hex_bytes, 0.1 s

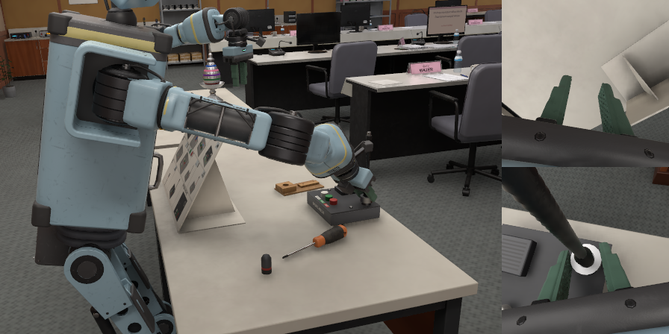R 303 540 1286, 52 74 42, 64 -1 -77, 34. L -48 277 1692, 1 100 0, -57 1 -82, 34. Base. Camera 608, -1 33 94, 100 4 0

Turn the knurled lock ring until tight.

8037FC8036E47FC939FFF800800800800800800B10800800800
